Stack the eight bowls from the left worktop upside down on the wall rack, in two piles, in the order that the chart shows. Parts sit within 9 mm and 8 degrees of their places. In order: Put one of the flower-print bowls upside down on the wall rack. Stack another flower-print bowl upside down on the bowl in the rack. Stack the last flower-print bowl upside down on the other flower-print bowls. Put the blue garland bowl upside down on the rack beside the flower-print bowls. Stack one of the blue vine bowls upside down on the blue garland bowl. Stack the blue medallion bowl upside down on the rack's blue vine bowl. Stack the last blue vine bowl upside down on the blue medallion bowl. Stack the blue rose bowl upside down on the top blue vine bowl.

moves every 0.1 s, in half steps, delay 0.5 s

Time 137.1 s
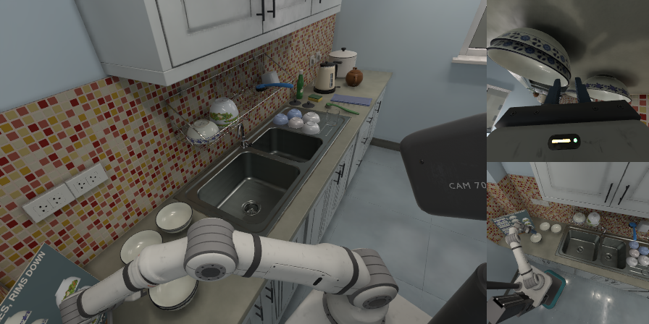C536 R415683354534567566407533515028e478601322

hold
hold
hold
hold
hold
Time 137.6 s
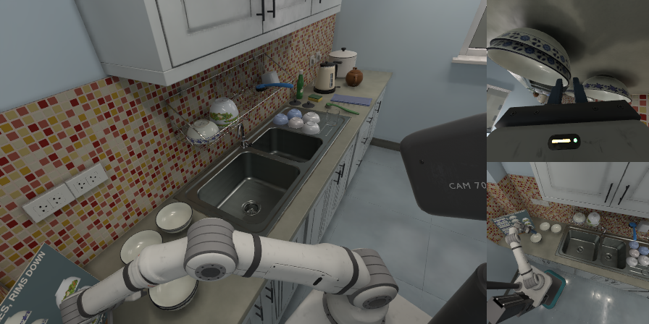C536 R415683354534567566407533515011e478601322

R503492499
R503484499500500500500
R500470500
R500460500
R500450500
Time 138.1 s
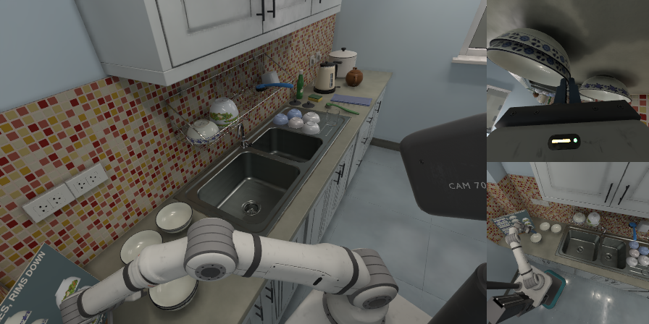C536 R415683354534567566407532515004e478601322

R501446498
R503454499
R500466500
R500482500
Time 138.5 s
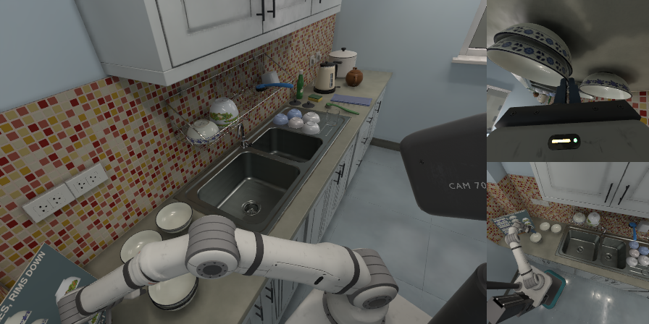C536 R415678354534567566406532515004e479599322

hold
hold
R506482507496500498500
R514468519487502499500
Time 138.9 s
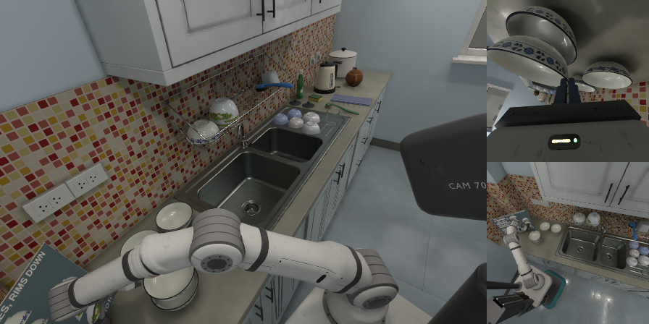C536 R415669354534567566406532515004e482595322

R530460541473506502500
R548466562462508503500
R567470578451510507500
R581476585444512513500
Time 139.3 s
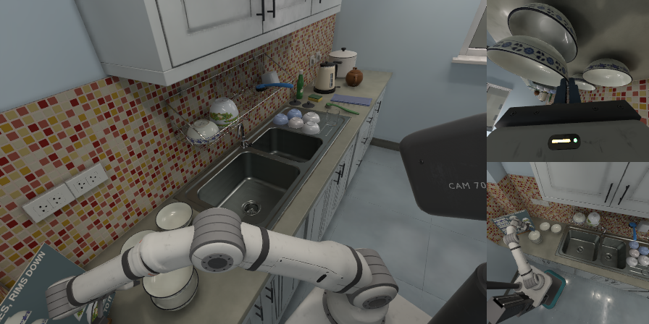C536 R415667355534568565407532515004e482594323

R590480586444514520500
R591484582446516525500
R593486579450520531500
R594486579456522536500
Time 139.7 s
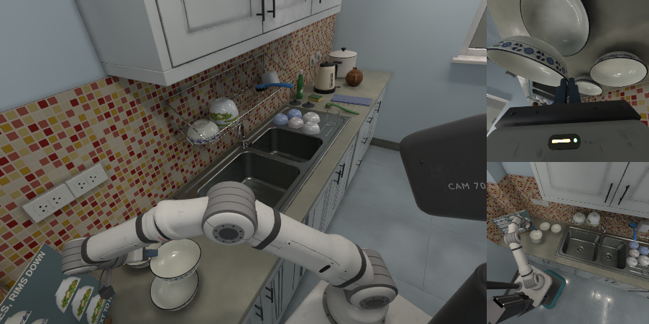C536 R424660367534583543406532512004e493581334

R596488580463526536500
R596492582467528536500
R595498584473528534500
R597502585477528534500
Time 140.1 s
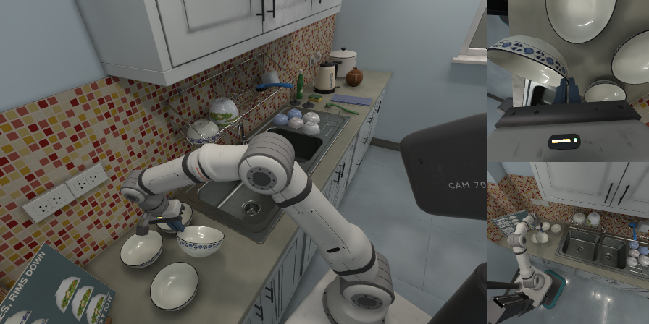C536 R443658384518598503402518513004e514567350

R597508583480528531500
R599512584481526529500
R600516582481524529500
R600520582483524530500
